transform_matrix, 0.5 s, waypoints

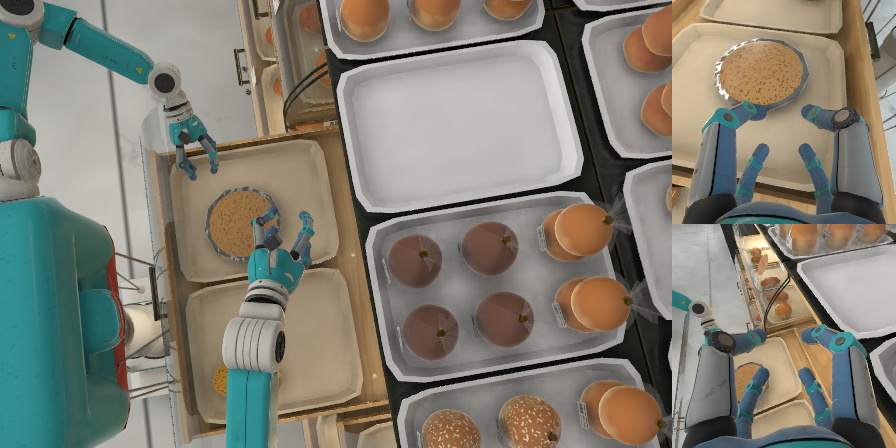R 487 91 455, 29 80 -52, 54 -59 -60, 53, tips 0 -33 123, 33 0 123, 0 33 123, -33 0 123. L 294 329 78, 13 -77 -63, -61 -56 56, 53, tips 0 33 123, 33 0 123, 0 -33 123, -33 0 123. Camera 530 -70 1310, 4 17 -98, 99 -17 1
right matrix: 0.787 0.545 0.290 0.487 0.109 -0.585 0.804 0.091 0.607 -0.601 -0.520 0.455; gripper: 0.053; thumb: 0.000 -0.033 0.123; index: 0.033 0.000 0.123; middle: 0.000 0.033 0.123; ring: -0.033 0.000 0.123
left matrix: 0.780 -0.612 0.131 0.294 -0.311 -0.560 -0.768 0.329 0.544 0.558 -0.627 0.078; gripper: 0.053; thumb: 0.000 0.033 0.123; index: 0.033 0.000 0.123; middle: 0.000 -0.033 0.123; ring: -0.033 0.000 0.123

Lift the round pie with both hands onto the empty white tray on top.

right matrix: 0.786 0.545 0.291 0.487 0.108 -0.585 0.804 0.091 0.608 -0.600 -0.519 0.455
left matrix: 0.816 -0.535 0.218 0.324 -0.250 -0.667 -0.702 0.309 0.521 0.518 -0.678 0.084; thumb: 0.000 0.033 0.124; ring: -0.034 0.000 0.123
